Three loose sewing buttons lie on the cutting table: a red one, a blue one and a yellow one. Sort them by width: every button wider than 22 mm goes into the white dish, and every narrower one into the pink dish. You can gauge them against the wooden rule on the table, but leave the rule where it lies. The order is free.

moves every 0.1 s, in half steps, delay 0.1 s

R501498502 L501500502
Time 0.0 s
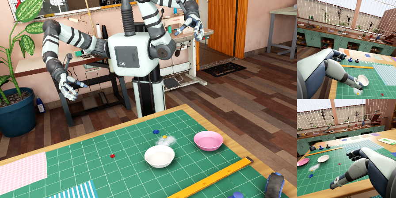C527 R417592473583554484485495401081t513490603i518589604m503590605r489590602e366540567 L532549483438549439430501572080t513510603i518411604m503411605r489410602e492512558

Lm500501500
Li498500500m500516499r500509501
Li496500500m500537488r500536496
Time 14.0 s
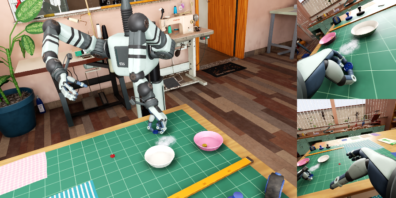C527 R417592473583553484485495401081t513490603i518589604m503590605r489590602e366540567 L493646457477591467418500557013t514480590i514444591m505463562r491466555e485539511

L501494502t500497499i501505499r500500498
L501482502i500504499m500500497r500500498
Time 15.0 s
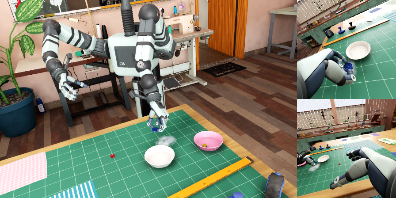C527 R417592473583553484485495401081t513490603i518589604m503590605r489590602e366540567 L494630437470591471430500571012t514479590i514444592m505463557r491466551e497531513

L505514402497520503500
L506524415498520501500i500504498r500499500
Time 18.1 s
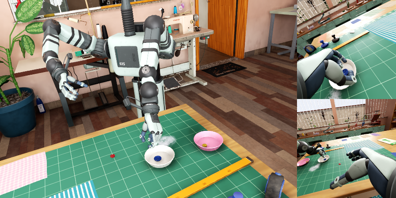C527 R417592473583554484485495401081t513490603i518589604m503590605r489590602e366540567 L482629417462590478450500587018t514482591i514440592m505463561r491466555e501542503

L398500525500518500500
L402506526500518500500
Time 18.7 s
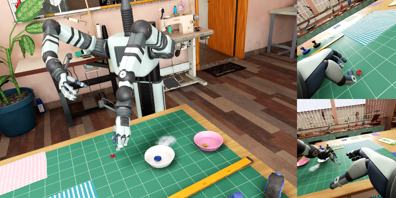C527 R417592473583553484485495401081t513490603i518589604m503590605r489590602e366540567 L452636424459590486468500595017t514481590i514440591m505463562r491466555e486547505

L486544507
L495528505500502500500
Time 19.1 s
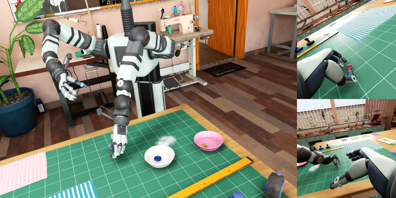C527 R417592473583553484485495401081t513490603i518589604m503590605r489590602e366540567 L450643424459590487469500595017t514481590i514440591m505463562r491466555e484552503

hold
hold
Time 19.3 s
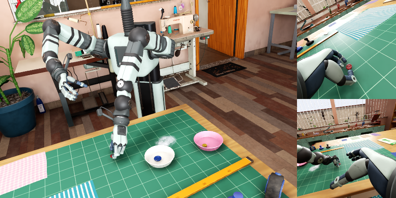C527 R417592473583553484485495401081t513490603i518589604m503590605r489590602e366540567 L450643424459590487470500595017t514481590i514440591m505463562r491466555e484552503

L501506498t500499500i500501500
L502514494t500495500i500505500
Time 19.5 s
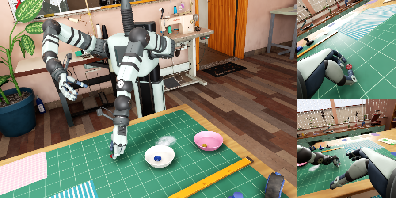C527 R417592473583553484485495401081t513490603i518589604m503590605r489590602e366540567 L450643424459590487470500595017t514481590i514440591m505463562r491466555e484552503

L501514496
Li500505500
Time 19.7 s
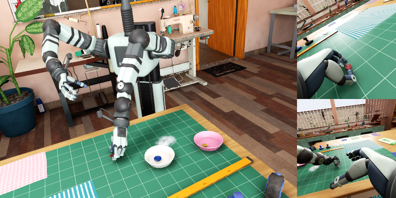C527 R417592473583553484485495401081t513490603i518589604m503590605r489590602e366540567 L450645423459590487470500595013t514479590i514443591m505463562r491466555e484554502

L501500502i501505500
hold
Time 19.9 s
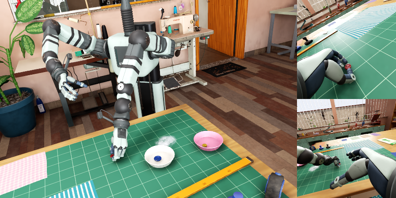C527 R417592473583553484485495401081t513490603i518589604m503590605r489590602e366540567 L450646423459590487470500595010t514477590i515445591m505463562r491466555e484554502

Lt500498500i500505500
Lt500497500i500505500
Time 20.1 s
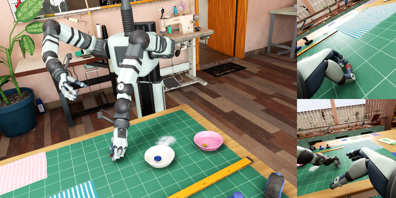C527 R417592473583553484485495401081t513490603i518589604m503590605r489590602e366540567 L450646423459590487470500595007t514476590i515448592m505463562r491466555e484554502

Lt500501500i500501500
Lt500498499i500502498m500500498r500500498
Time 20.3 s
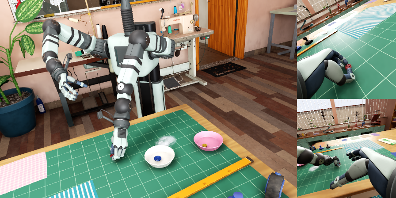C527 R417592473583553484485495401081t513490603i518589604m503590605r489590602e366540567 L450646423459590487470500595007t514475590i515449592m505463562r491466555e484554502

Lm500500497
L501490502i500503499r500500497
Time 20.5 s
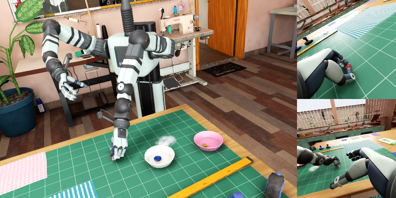C527 R417592473583553484485495401081t513490603i518589604m503590605r489590602e366540567 L450646423459590487470500595007t514476590i515449591m505463561r491466554e484554502

L501476502i500502500m500500497
L504452501r500500498
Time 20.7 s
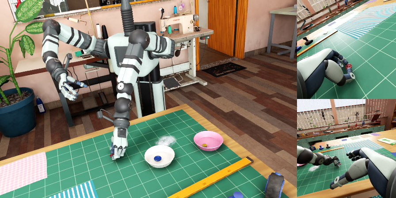C527 R417593473583553484485495401081t513490603i518589604m503590605r489590602e366540567 L450644423459590487470500595006t514475590i515449591m505463559r491466552e484553502

L512436503500498500500i500503499r500499498
L542434505500492500500
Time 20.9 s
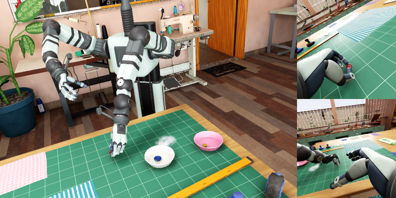C527 R417592473583553484485495401081t513490603i518589604m503590605r489590602e366540567 L451639423459590487469500595006t514475590i515449592m505463558r491466552e485551503

L574446509500486500500
L598468512500480500500
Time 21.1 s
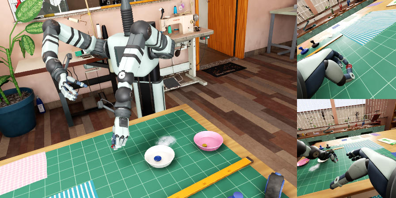C527 R417592473583553484485495401081t513490603i518589604m503590605r489590602e366540567 L456633424459590485466500594006t514475590i515449592m505463557r491465551e487546505

L609488510500478500500
L613498511500478500500
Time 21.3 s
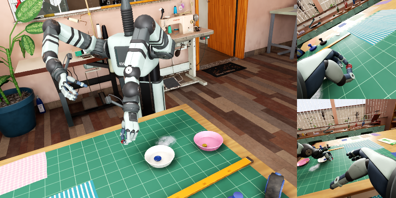C527 R417592473583553484485495401081t513490603i518589604m503590605r489590602e366540567 L466630425460590482459500591006t514475590i515449592m505463557r491465550e492541507

L613498511500478500500
L610498513500476500500
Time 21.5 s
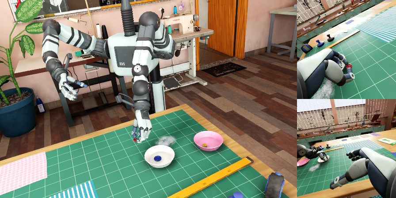C527 R417592473583553484485495401081t513490603i518589604m503590605r489590602e366540567 L478630426462590479452500588006t514475590i515449592m505463557r491465550e497538507

L610500513501476498500
L610498513501476498500e537492501
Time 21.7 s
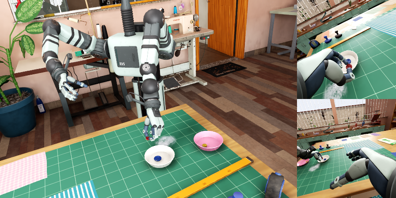C527 R417592473583553484485495401081t513490603i518589604m503590605r489590602e366540567 L490630427464590476444500583006t514475590i515449592m505463557r491465550e502536507

L612500513501478498500e539494502
L611498511500478500500e541496501
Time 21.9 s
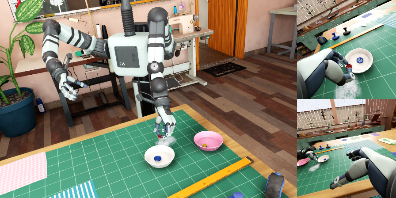C527 R417592473583553484485495401081t513490603i518589604m503590605r489590602e366540567 L501630428466590473437500578006t514475590i515449592m505463557r491465550e506535508

L611498511500476500500
L610500513500476500500
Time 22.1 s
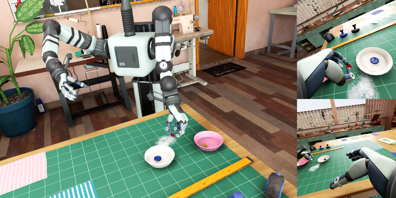C527 R417592473583553484485495401081t513490603i518589604m503590605r489590602e366540567 L513630429469590471432500573006t514475590i515449592m505463557r491465550e511534508

L608504512501478498500
L600514512501478498500
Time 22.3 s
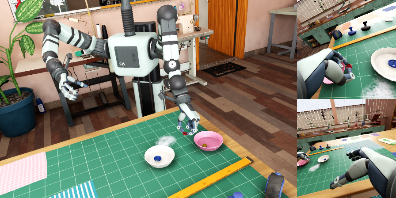C527 R417592473583554484485495401081t513490603i518589604m503590605r489590602e366540567 L525631430471590468425500567006t514475590i515449592m505463557r491465550e516534508

L589524509500480500500
L564528507500486500500
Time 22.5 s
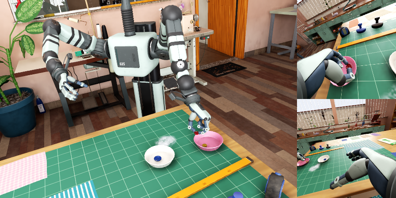C527 R417592473583554484485495401081t513490603i518589604m503590605r489590602e366540567 L537633431475591466420500559006t514475590i515449592m505463557r491465550e522536507

L540524504
L517514505
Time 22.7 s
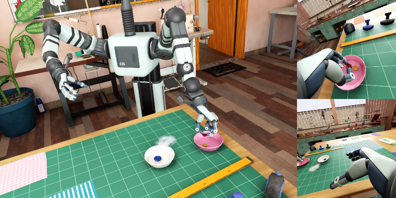C527 R417592473583554484485495401081t513490603i518589604m503590605r489590602e366540567 L541636431475591466418500557006t514475590i515449592m505463557r491465550e524537506

hold
hold
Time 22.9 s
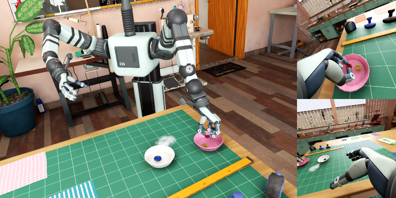C527 R417592472583554484485495401081t513490603i518589604m503590605r489590602e366540567 L543637431476591466418500557006t514475590i515449592m505463557r491465550e525538506

hold
hold
hold
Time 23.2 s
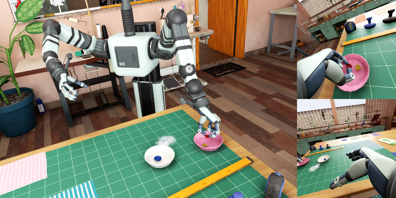C527 R417592473583554484485495401081t513490603i518589604m503590605r489590602e366540567 L543637431476591466418500557006t514475590i515449592m505463557r491465550e525538506

L497496503
hold
hold
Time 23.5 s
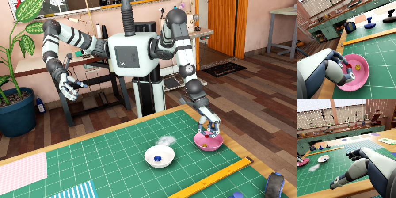C527 R417592473583554484485495401081t513490603i518589604m503590605r489590602e366540567 L542637432476591466418500557006t514475590i515449592m505463557r491465550e525538506

hold
L500510500
L501522498
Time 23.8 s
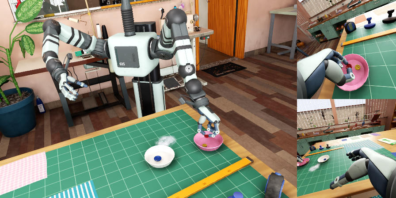C527 R417592473583554484485495401081t513490603i518589604m503590605r489590602e366540567 L542637432476591466418500557006t514475590i515449592m505463557r491465550e525538505

L501530498
L500528500
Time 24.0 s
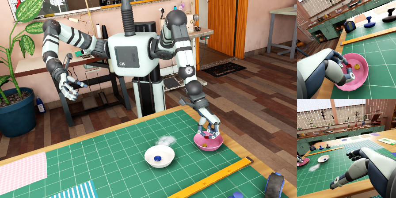C527 R417592473583554484485495401081t513490603i518589604m503590605r489590602e366540567 L542640431476591466418500557006t514475590i515449592m505463557r491465550e525541504

L499522502
L499512502
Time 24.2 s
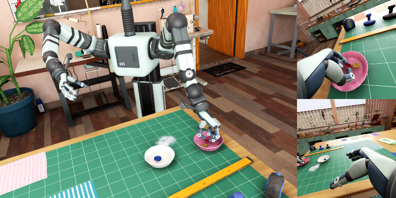C527 R417592472583554484485495401081t513490603i518589604m503590605r489590602e366540567 L542642431476591466418500557006t514475590i515449592m505463557r491465550e525542503

L499506504
hold
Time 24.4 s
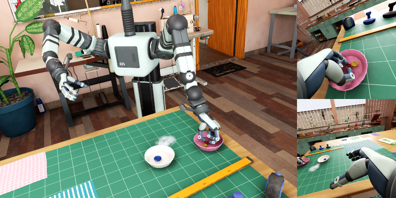C527 R417592472583554484485495401081t513490603i518589604m503590605r489590602e366540567 L542644431476591466418500557006t514475590i515449592m505463557r491465550e525543502

hold
hold
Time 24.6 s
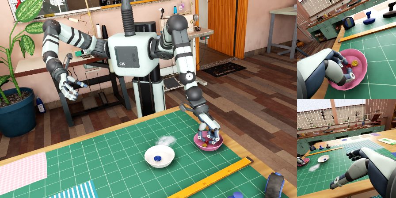C527 R417592473583554484485495401081t513490603i518589604m503590605r489590602e366540567 L542644431476591465418500557006t514475590i515449592m505463557r491465550e525543502

L499496502
L499490502t500499500i500501500
L499476502t500501500i500499500
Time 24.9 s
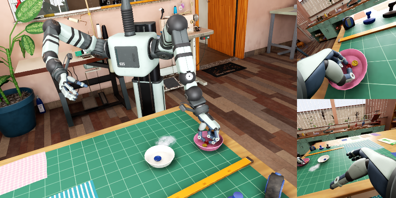C527 R417592473583554484485495401081t513490603i518589604m503590605r489590602e366540567 L542644431476591466418500557006t514475590i515449592m505463557r491465550e525543502

L499460502
L498436508t500502500i500498500
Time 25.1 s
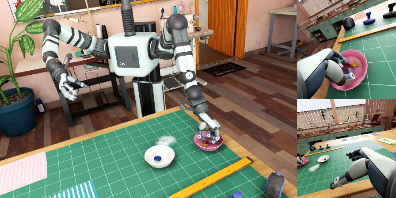C527 R417593472583554484485495401081t513490603i518589604m503590605r489590602e366540567 L542642431476591466418500557006t514475590i515449592m505463557r491465550e525542503

L497416520t500504500i499494500m500500502r500501502
L491408543t500507501i499491500m500500504r500501504
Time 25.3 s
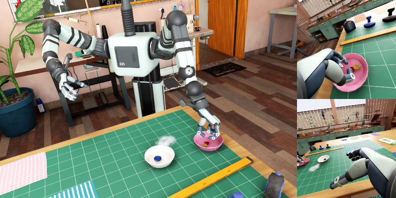C527 R417592472583554484485495401081t513490603i518589604m503590605r489590602e366540567 L542634432476591465418500557008t514476590i515448592m505463557r491465550e525534509

L484416568t499509501i499489500
L482432582t498510501i499489500m500500503r500500503
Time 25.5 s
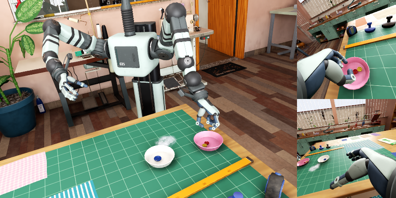C527 R417592472583554484485495401081t513490603i518589604m503590605r489590602e366540567 L541627435476591465418500557013t514479590i514444592m505463559r491466552e525531512

L484446583t498508500i499492500
L487462565t499504499
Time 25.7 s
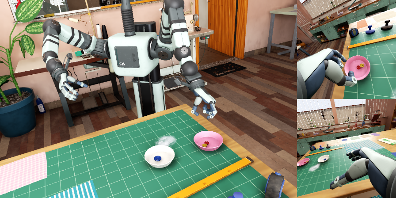C527 R417592473583554484485495401081t513490603i518589604m503590605r489590602e366540567 L540620443476591465418500557023t513486591i514437592m505463561r491466554e524523520

L491476543
L496490522t501500500
